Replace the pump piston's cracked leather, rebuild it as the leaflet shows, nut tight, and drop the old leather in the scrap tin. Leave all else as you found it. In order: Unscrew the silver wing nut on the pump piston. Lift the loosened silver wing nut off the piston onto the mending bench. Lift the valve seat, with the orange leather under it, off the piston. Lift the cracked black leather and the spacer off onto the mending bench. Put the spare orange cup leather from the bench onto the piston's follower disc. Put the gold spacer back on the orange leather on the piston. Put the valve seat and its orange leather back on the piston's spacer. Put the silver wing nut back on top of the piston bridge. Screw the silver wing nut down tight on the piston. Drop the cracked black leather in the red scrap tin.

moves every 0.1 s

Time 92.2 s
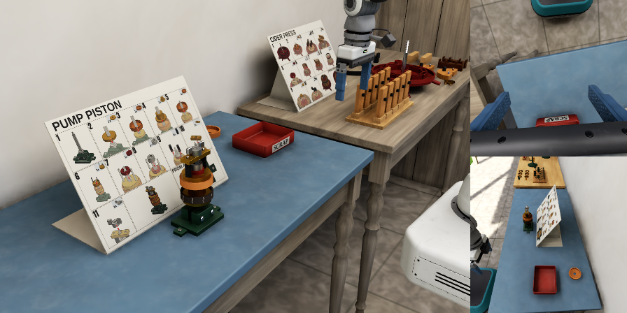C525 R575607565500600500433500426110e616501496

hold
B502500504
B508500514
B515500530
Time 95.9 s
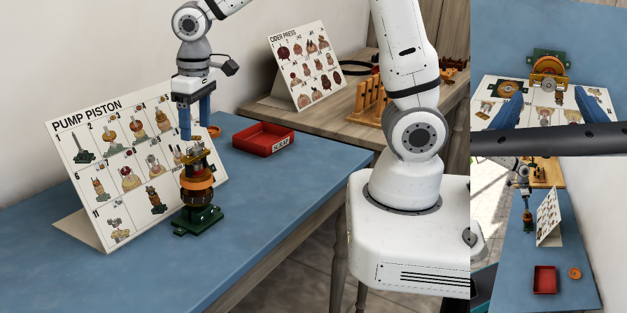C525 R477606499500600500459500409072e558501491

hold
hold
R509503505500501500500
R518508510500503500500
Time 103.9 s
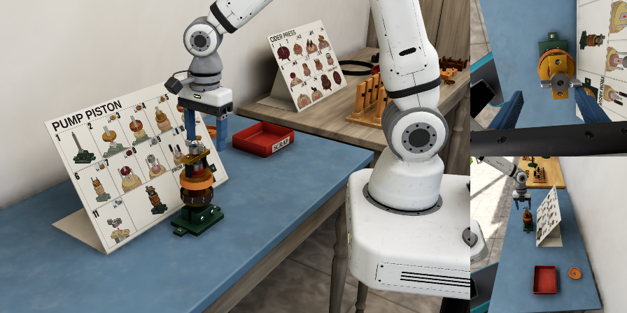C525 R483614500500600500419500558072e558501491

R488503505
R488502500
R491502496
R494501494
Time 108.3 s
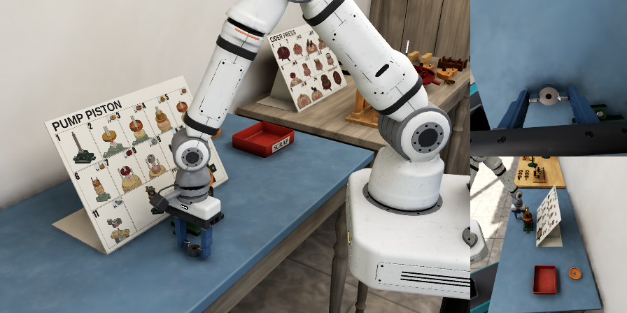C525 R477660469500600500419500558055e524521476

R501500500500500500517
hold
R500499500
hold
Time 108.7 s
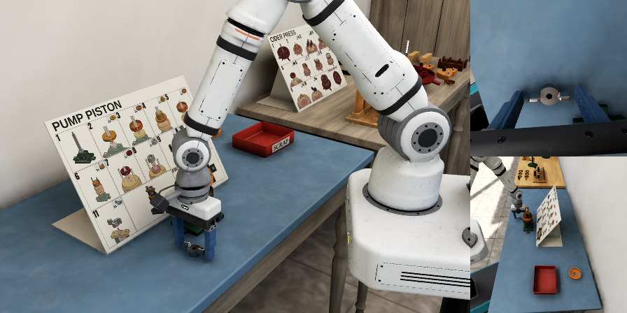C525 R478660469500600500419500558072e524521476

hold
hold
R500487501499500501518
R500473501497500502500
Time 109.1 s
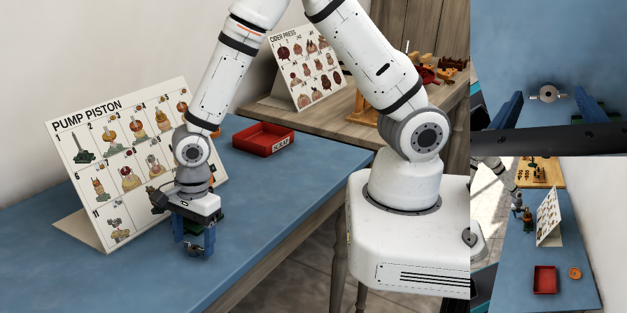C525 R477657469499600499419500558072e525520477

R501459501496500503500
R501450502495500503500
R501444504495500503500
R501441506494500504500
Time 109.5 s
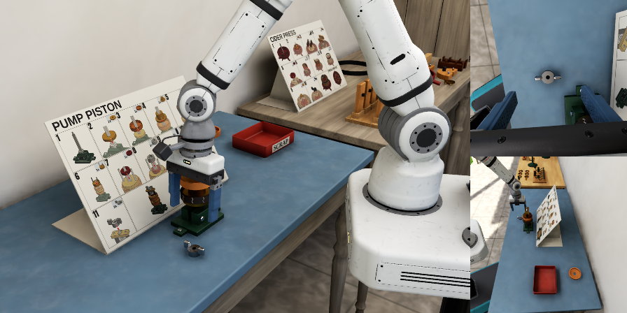C525 R478635470494599492419500558090e541509481

R501441509494500504500
R501443512494500504500
R501447519493500505500
R502453526493500505500
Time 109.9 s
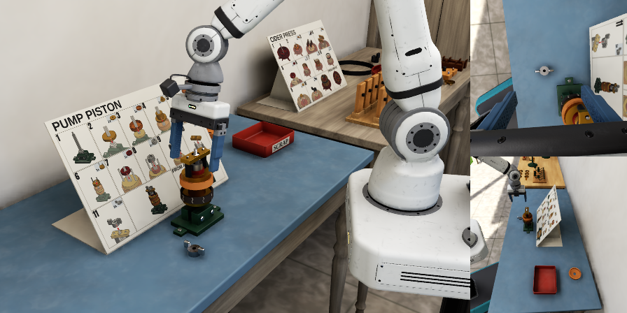C525 R478610477486597482419500558090e561501487

R503468534494500504500
R503485540495500503500
R502505545495500503500
R503520545494500504500
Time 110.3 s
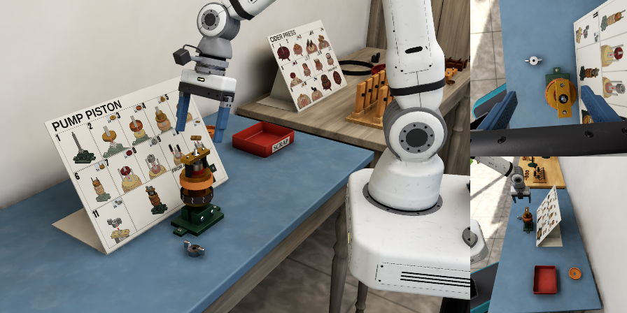C525 R479607494481594473419500558090e567499492

R503534535494500504500
R501541524495500504500
R500537512497500503500
R500527505498500502500
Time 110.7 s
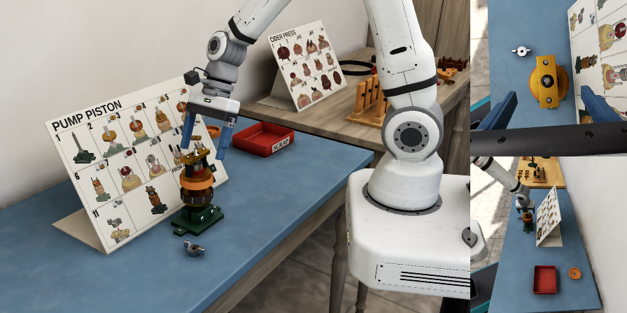C525 R480621503476591467419500558090e557502499

R501514501
hold
hold
hold
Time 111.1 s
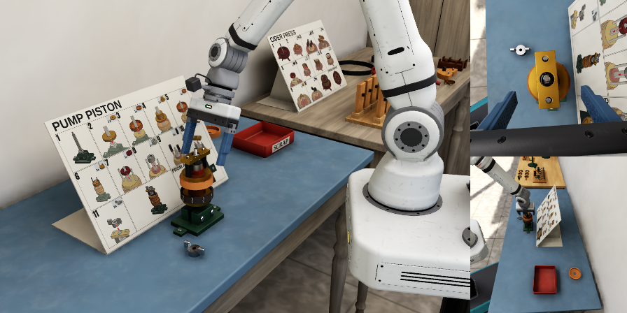C525 R480624503476591466419500558090e554504500

hold
R497511495
R493522491
R492525490
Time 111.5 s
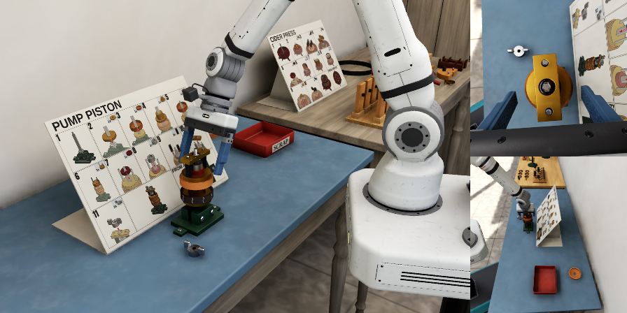C525 R478630501476591466419500558090e550505501

R494521492
R498512495
R499504498
hold
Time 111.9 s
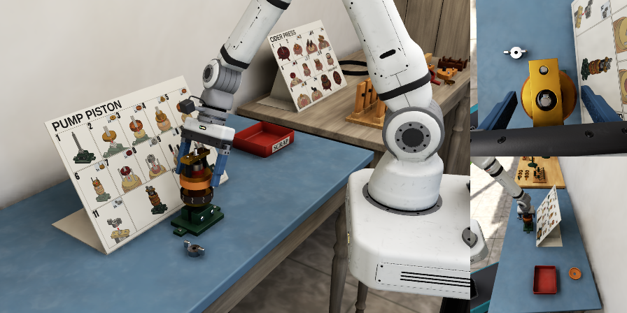C525 R477635499476591466419500558090e545508501

R500499500500500501473
hold
hold
hold
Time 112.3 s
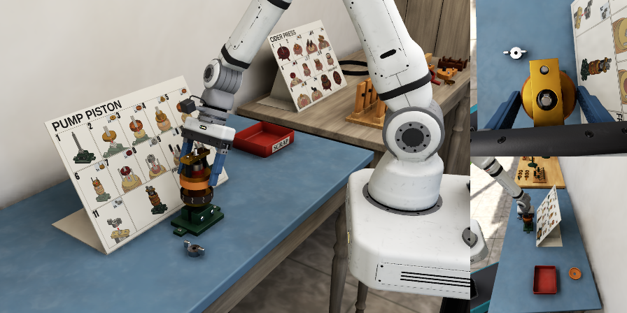C525 R477635499475591466419500558075e545507501

hold
hold
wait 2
R500493500
R500485500
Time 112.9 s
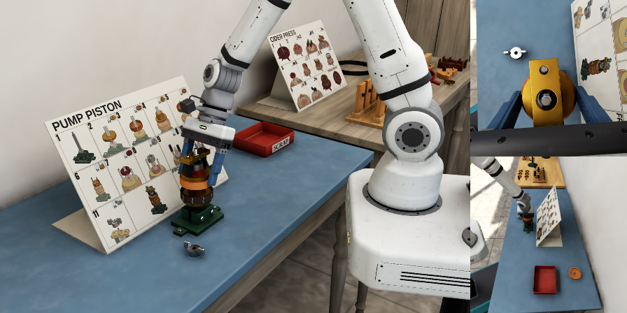C525 R477634499475591466419500558074e546507501

R500475500
R501466500
R501460501
R501458501
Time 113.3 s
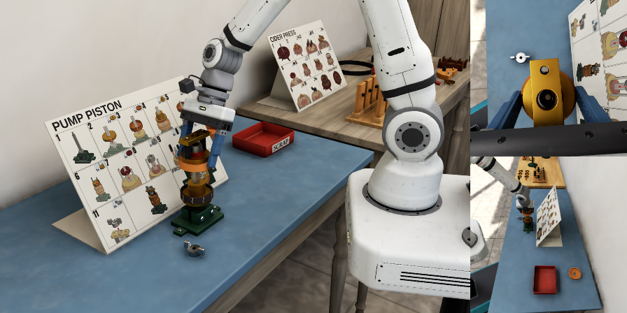C525 R477622499475591466419500558074e555503498

R501464500
R500473500
R499485500
R500494500
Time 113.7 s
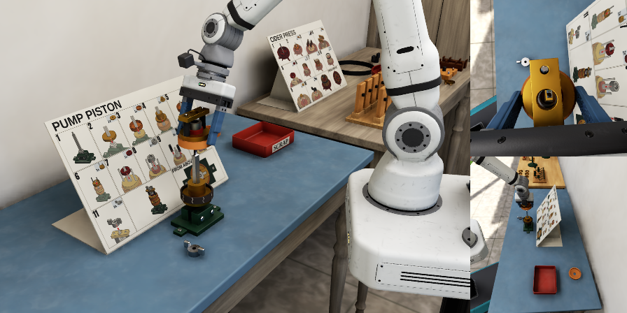C525 R477610499475591466419500558074e562501496

hold
hold
R506494504499500500500
R512492509
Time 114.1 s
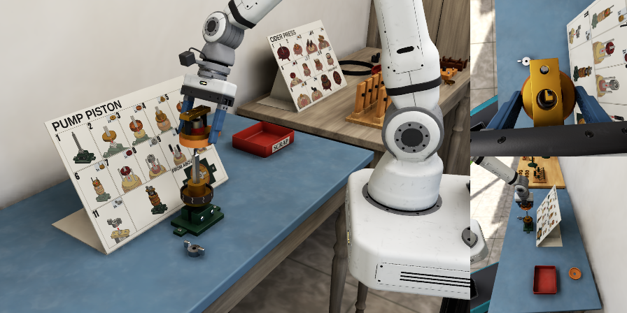C525 R478609500476591465419500558074e563500496

R521499515
R527511520
R528519522
R528522522
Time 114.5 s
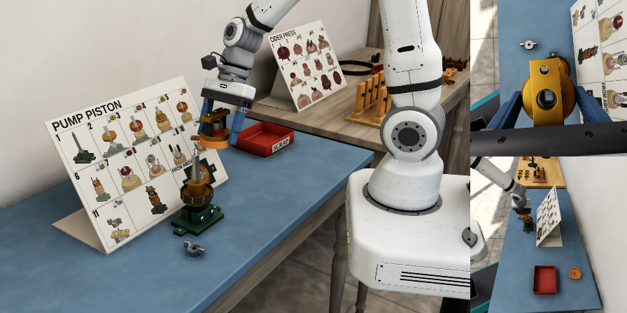C525 R490615509475590465419500558074e566500498

R527525520
R525528518
R522533516
R518535514
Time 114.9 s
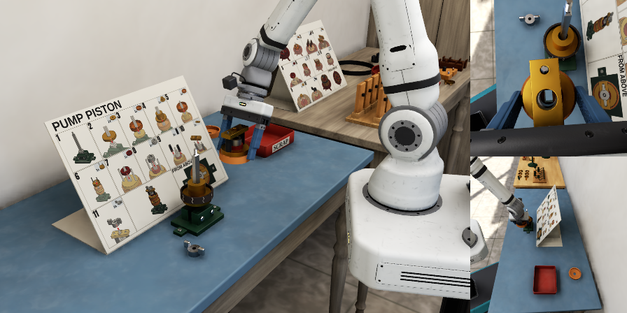C525 R500629516475590465419500558074e562501504

R514537511
R511538508
R509540506
R507540504
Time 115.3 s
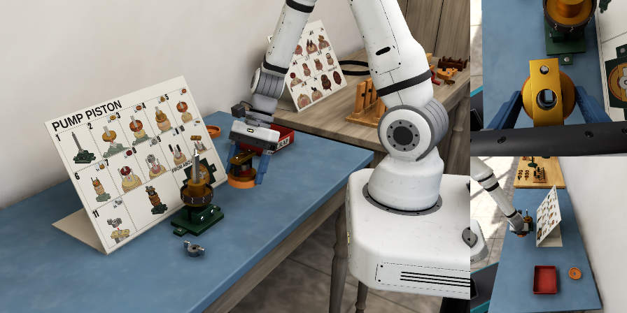C525 R504647519475590465419500558074e551508515

R504536502
R502531501
R501523501
R501516501
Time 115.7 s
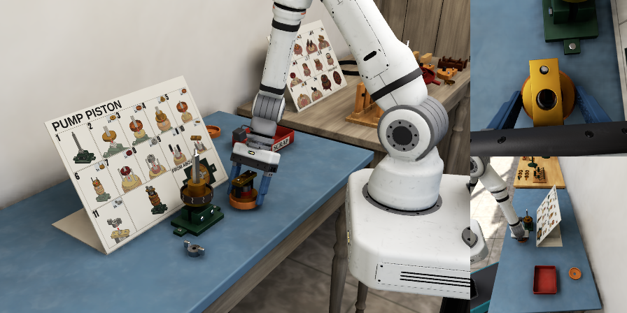C525 R505660520476591465419500558074e540517524

R501507500
hold
hold
R501502499501500500514
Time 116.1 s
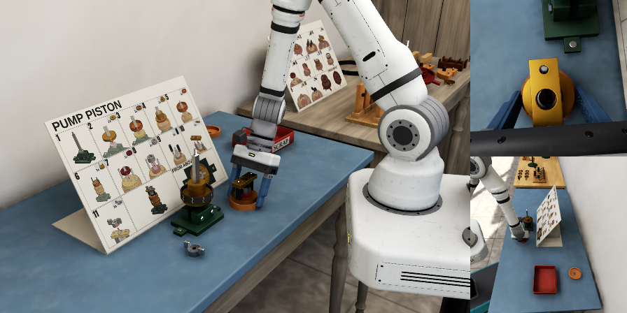C525 R505661520475590465419500558074e539518525

R501500499501500500516
hold
R500499500
hold
hold
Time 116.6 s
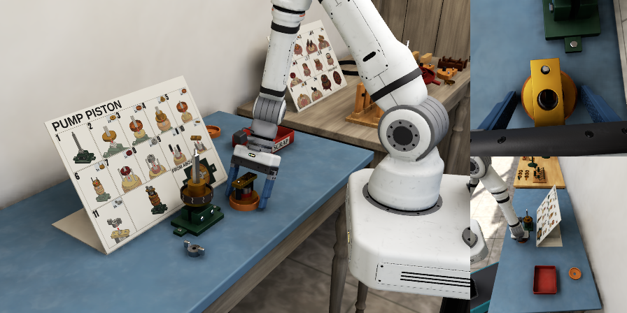C525 R505661520475591466419500558090e539518525

hold
R496488497
R489475492
R478467484
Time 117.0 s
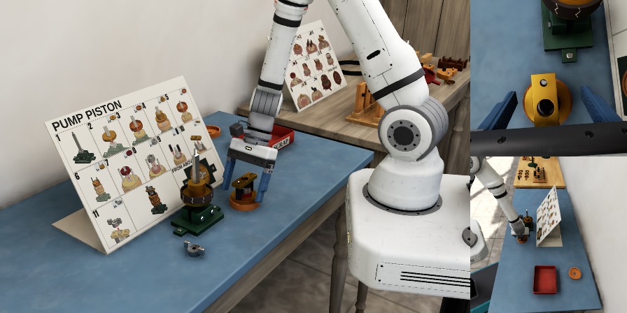C525 R501654517475591466419500558090e542514520

R468465478
R460466473
R459470471499500500500
R463481472
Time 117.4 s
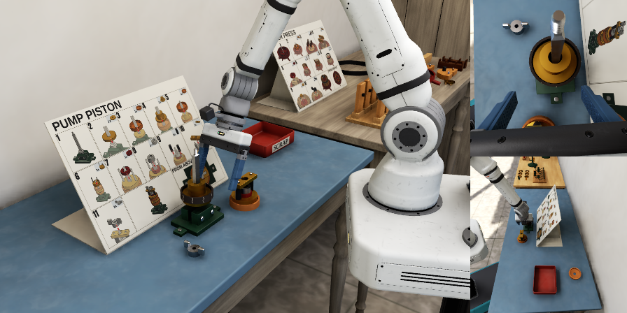C525 R485641506476591466419500558090e545509507

R470493477
R480506483
R489513490500500501473
R496511496
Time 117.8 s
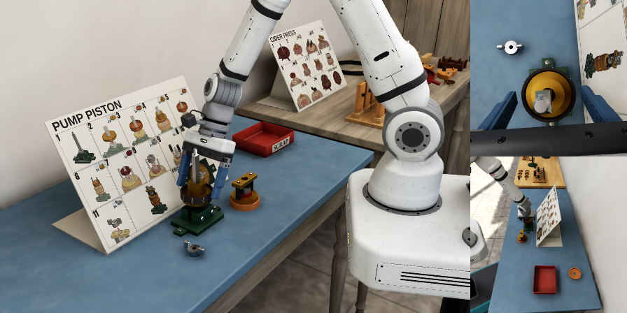C525 R477643499475591466419500558085e539511504

hold
hold
hold
hold
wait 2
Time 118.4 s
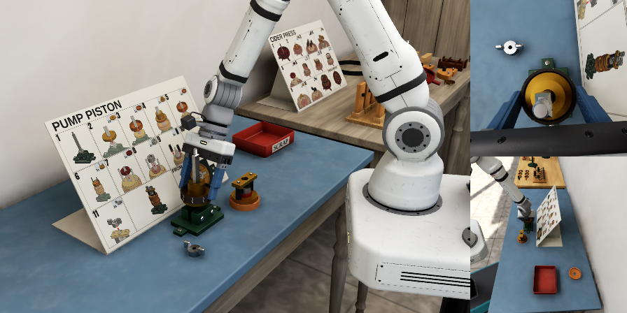C525 R477644499475591466419500558074e538512504

R500492500
R500485500
R500476500
R501469500
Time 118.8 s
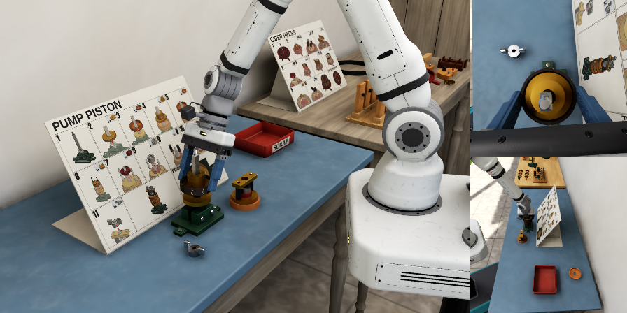C525 R477637499475591466419500558074e543509502

R501462500
R500458500
R500456500
R500458500
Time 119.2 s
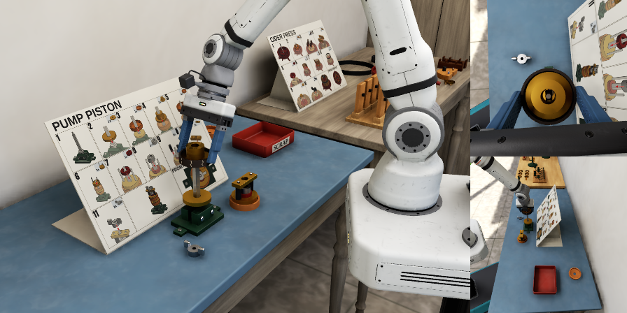C525 R477619499475591466419499558074e555503498

R501465500
R500475500
R500486500
R500495500
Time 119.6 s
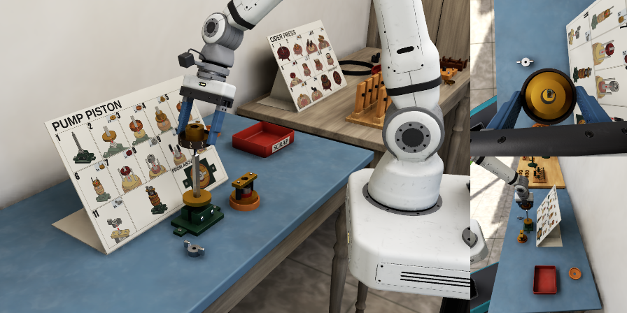C525 R477610499475591466419500558074e562501496

hold
hold
R506495508
R515492517
R526499530
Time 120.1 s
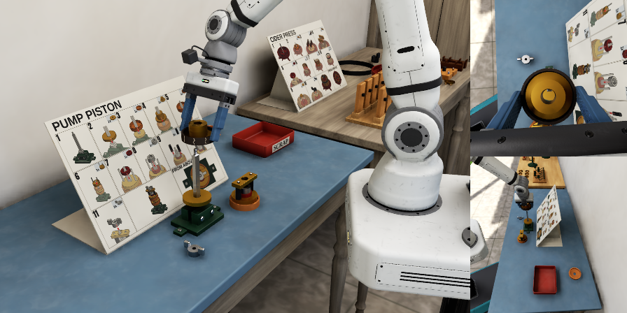C525 R480609503475591466419500558074e565500496

R535510540
R539518546
R541523547
R541528547500500499500
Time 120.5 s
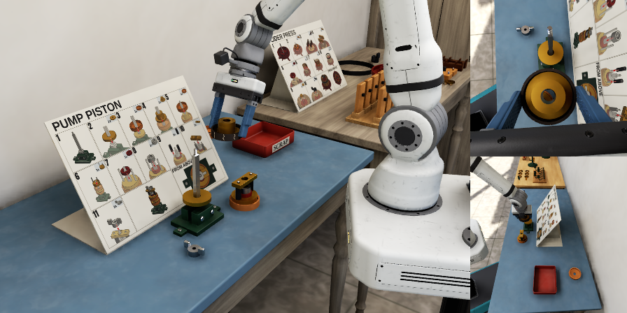C525 R496616521475590465419499558074e567500502

R539533545
R535540541
R531547536
R524555529
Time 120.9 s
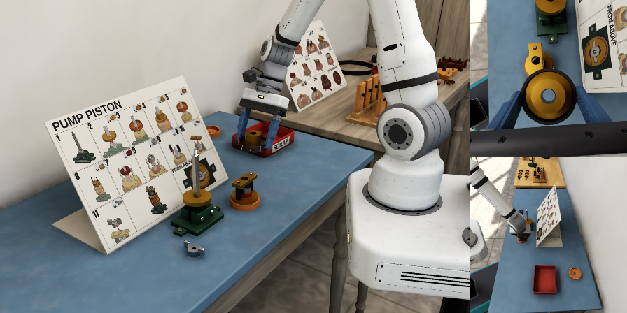C525 R511633539475590465419500558074e562505517

R518559521
R511555512
R506545505
R502532502
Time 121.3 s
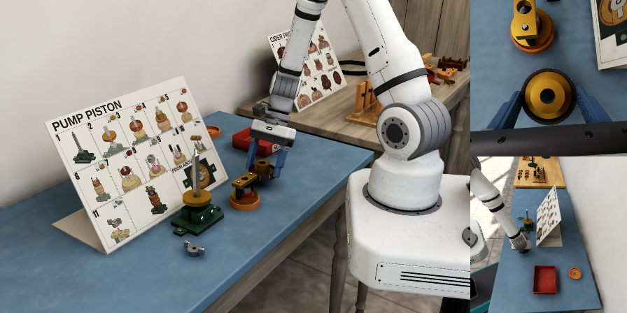C525 R517656545475590465419500558074e553517536

R501520501
R501509500
hold
hold
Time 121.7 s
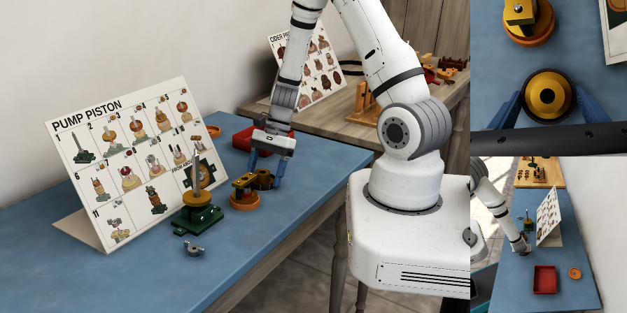C525 R517661545475590465419500558074e550520540

R500502499500500500514
R500500499500500500516
hold
hold
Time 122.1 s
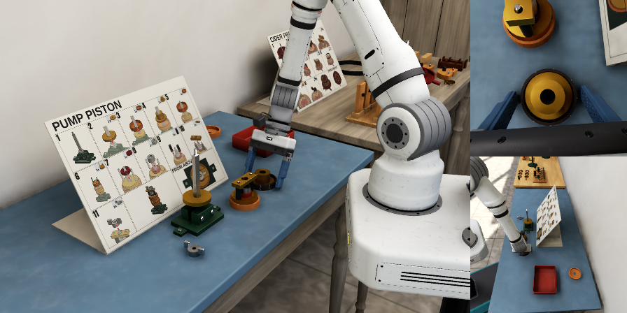C525 R517661545475590465419500558090e550520540

hold
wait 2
R500488505500501500500
R500476512
R499471527501502500500
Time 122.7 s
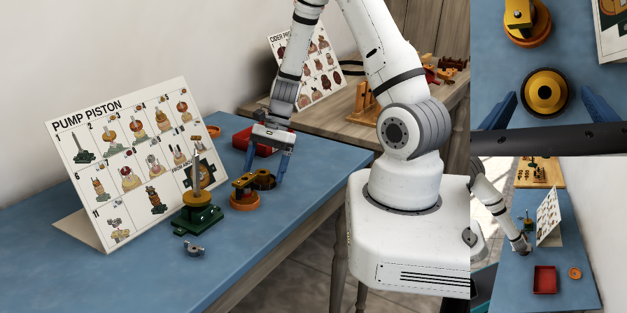C525 R517656547475590466419500559090e553517537

R497473542500503500500
R493479554500503500500
R489485558500503500500
R482490557500503500500
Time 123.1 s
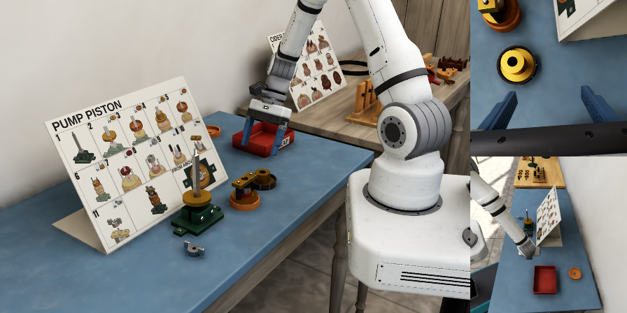C525 R514647569473591467422500562090e557518541

R476493556500503500500
R472496554500502500500
R469497553500503500500
R467498552
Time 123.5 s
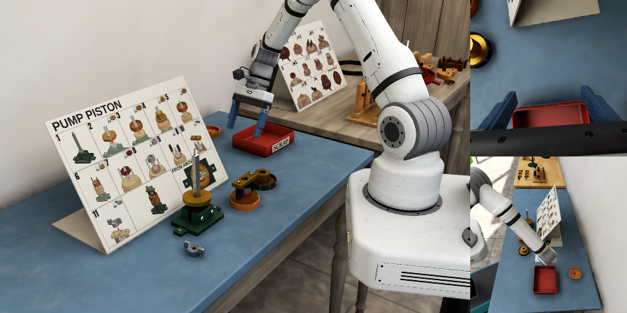C525 R502644593472590467425501566090e552529551

R466499551501503500500
R465501550501503501500
R464503550501503501500
R466508547500503501500
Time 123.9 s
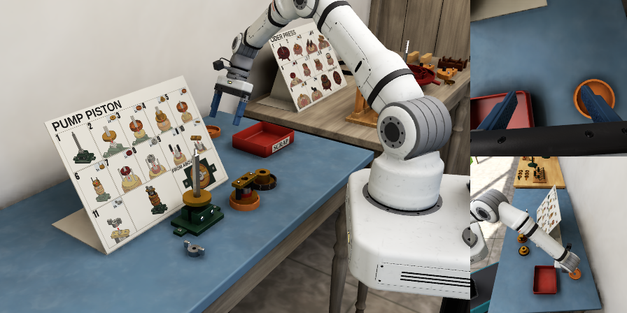C525 R488644615471591469427501568090e545546562

R469512542500503501500
R478515530501503501500
R487516517
R494511507
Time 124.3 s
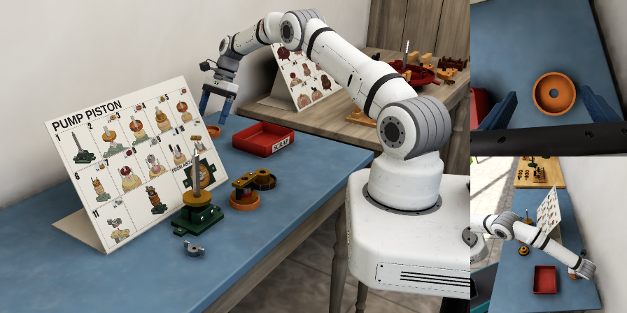C525 R478650628470591470430500571090e540567570

R498504502500501500500
R499500500
hold
R500501500
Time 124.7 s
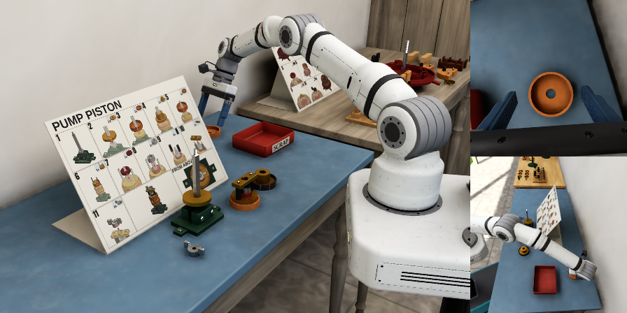C525 R478652629470591470430500572090e540568570

R499509501
R499518501
R499522501
R499519500
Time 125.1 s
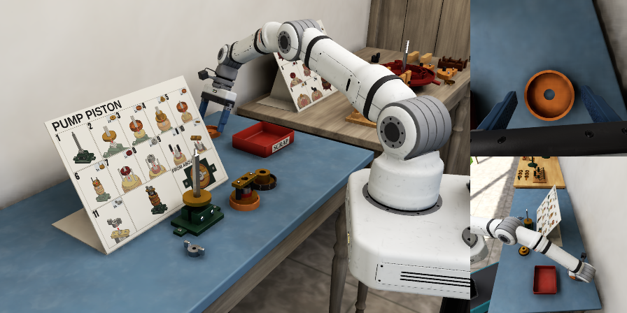C525 R477658629470591470430500572090e539573571

R500510500
R500504500
hold
R500499500500500500473
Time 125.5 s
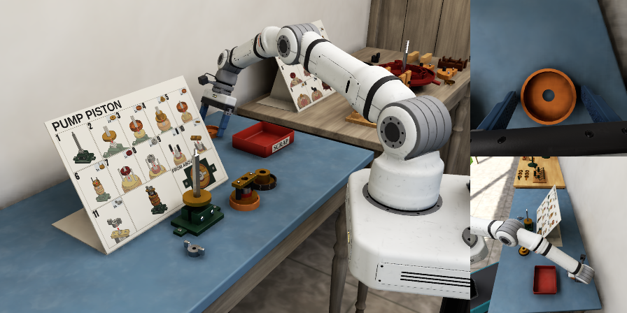C525 R477661629470591470430500572090e539575572

R500499500
hold
hold
hold
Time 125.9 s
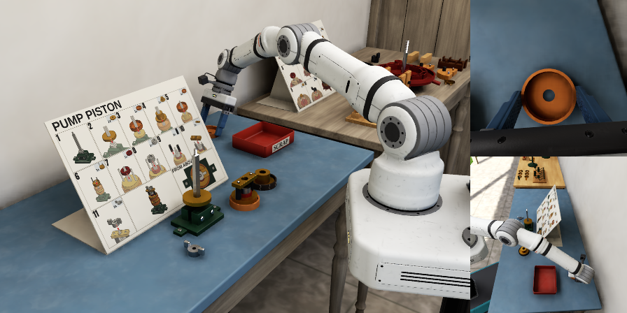C525 R477661629470591470430500572074e539575572

hold
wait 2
R500492500
R500483500
R501476500
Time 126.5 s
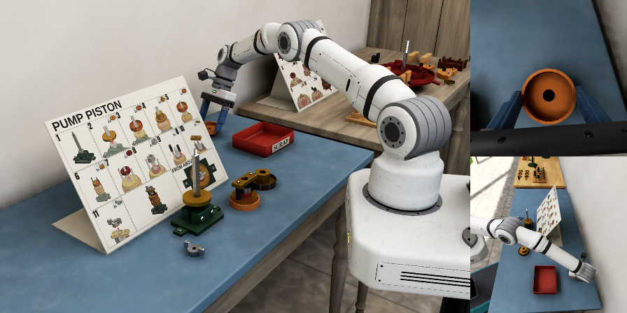C525 R477656629470591470430500572074e539572571

R501476500
R500484500
hold
hold
